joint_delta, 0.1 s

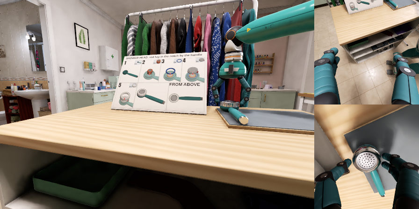R joints -38 95 59 84 -80 89 -21, 340 -644 915, 1 0 -100, -98 -19 -1, 72, tips 0 -45 145, 12 44 146, -12 44 146. L joints 76 70 -10 99 -64 90 -127, 505 189 1088, 10 -75 -66, -100 -7 -6, 126, tips 0 75 145, 12 -74 147, -12 -74 147. Torso joints 399. Base. Head -45 9. Camera 163 -66 984, 70 -70 -16, -71 -71 0

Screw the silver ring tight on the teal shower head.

R516498489499495506229501t500499500m500501500 L499500500500500500499500 B500500500
